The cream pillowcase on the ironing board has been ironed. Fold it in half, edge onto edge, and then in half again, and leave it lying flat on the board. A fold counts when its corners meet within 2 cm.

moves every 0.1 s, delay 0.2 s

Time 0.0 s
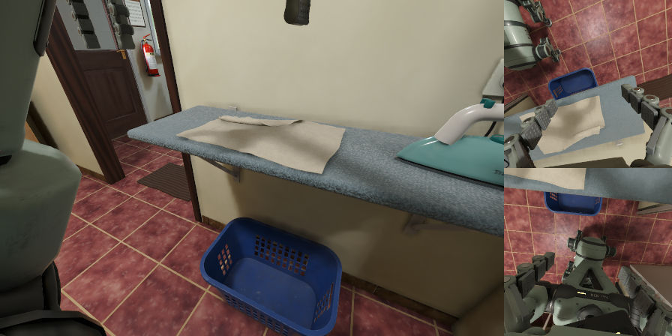C532 R523499287500600500583500444116e577457224 L434505355500600500417500556116e487460291

hold
Le506505506
L500500500e513514516
Le517521523
Le516524526
Le513525526
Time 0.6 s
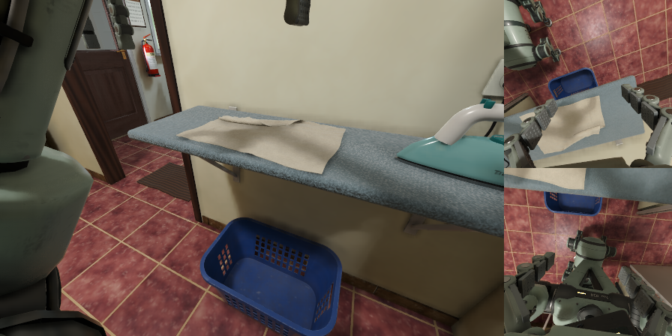C532 R523500287500600500583500444116e577457224 L434505355500600500417500556116e492465297

Le510526526
Le507527527
Le505527527
L498501499499500501500e502520520
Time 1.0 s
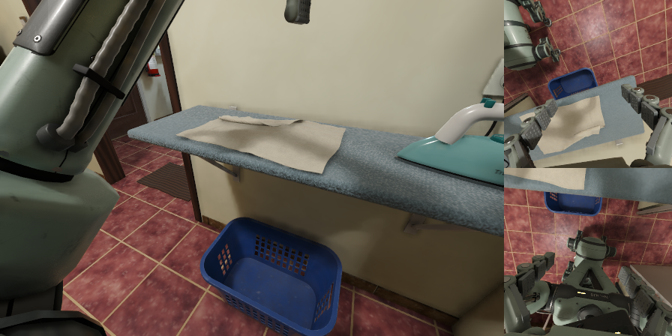C532 R523499287500600500583500444116e577457224 L434504355500600501417500556116e497476309

L494501497498500503500e500508507
L488499491496501506500e500497497
L480497485493502511500e502491490
L473494477488503516500e504495492
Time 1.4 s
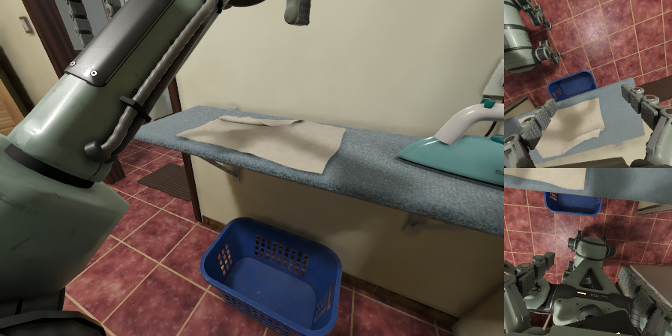C532 R523499287500600500583500444116e577457224 L431505354495600497418497557116e498481313

L467489469484503520500
L466481463480503522500
L469473457476502521500
L476467453473500519500
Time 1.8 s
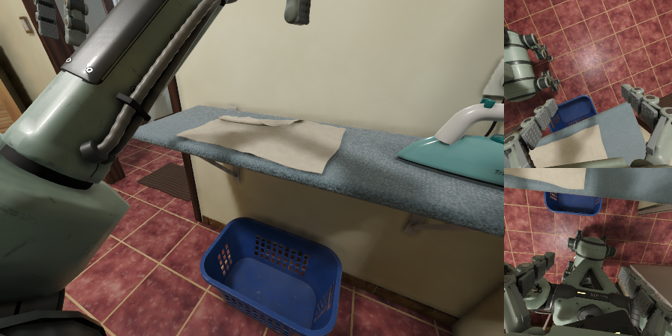C532 R523499287500600500583500444116e577457224 L418500341468592476422488562116e500482312

L483462453471498517500
L493459454470495513500
L502458455471491510500e500519514
L510458458473488507500
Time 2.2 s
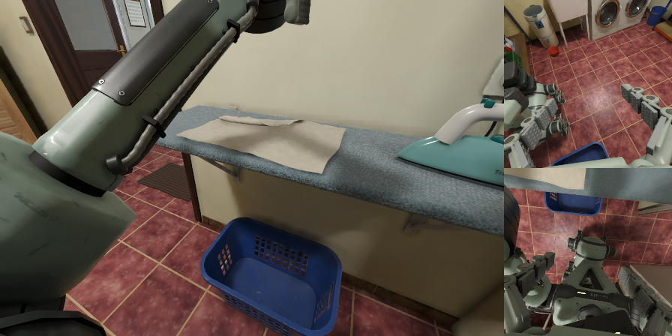C532 R523499287500600500583500444116e577457224 L410484320449564442423496564116e502489316

L518460463475485504500
L524464468478483501500
L528467474481481500500e493507509
L532471479484480499500e492505508
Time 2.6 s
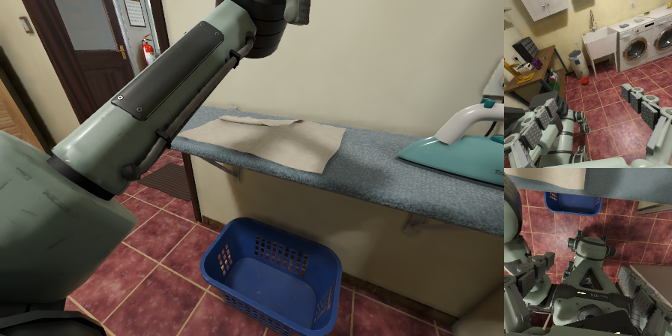C532 R523499287500600500583500444116e577457224 L416468305458538417413510548116e501494320

L534474484487479498500e490507510
L537477489489478497500e483515518
L538481496491477497500e477522523
L539485504493476497460e471526525
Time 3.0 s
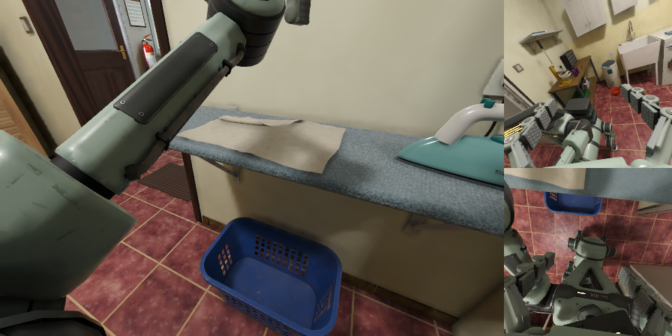C532 R523500287500600500583500444116e577457224 L432455296490517402403521513116e496498326

L541489511494476496460e469527524
L542493519495475495460e457536527
L542498528497474494500e445543527
L541506537499473494460e440544521
